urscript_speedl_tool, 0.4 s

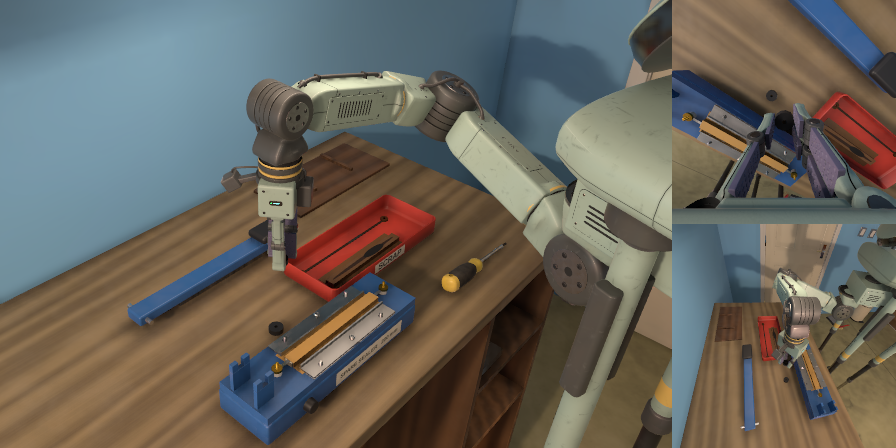R -60 652 847, 0 100 0, 9 0 100, 22. Base. Camera 793, 2 57 82, 100 -4 0

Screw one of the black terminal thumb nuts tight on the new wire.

speedl(in_tool([-0.023, -0.259, -0.006, -0.01, 0.00, -1.37]), a=5)
rq_move(255)
set_base([0.000, 0.000, 0.000])
